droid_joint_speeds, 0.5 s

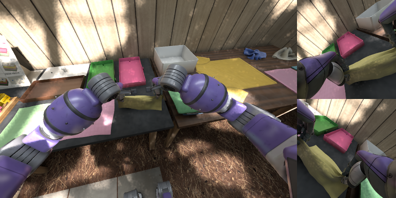R joints 67 40 -48 122 26 -91 55, 505 -131 84, 2 0 -100, 100 0 2, 2, tips 15 30 124, 21 45 124, 5 48 125, -12 47 122. L joints 72 27 -56 117 20 -97 60, 508 50 83, 3 0 -100, -100 0 -3, 2, tips 15 -43 121, 21 -58 124, 4 -61 124, -13 -58 122. Torso joints 408. Base. Camera 168 -16 482, 61 -13 -78, -21 -98 0

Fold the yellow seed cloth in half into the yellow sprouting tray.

[0.14, -0.03, 0.08, 0.06, 0.14, -0.19, -0.02, 1.00, 0.000, 0.000, 0.000, 0.000, 0.000, 0.000, 0.000, 0.000, 0.000, 0.000, 0.000, 0.000, 0.15, -0.02, 0.06, 0.07, 0.14, -0.18, 0.00, 1.00, 0.000, 0.000, 0.000, 0.000, 0.000, 0.000, 0.000, 0.000, 0.000, 0.000, 0.000, 0.000, 0.000, 0.000, 0.000, 0.000]
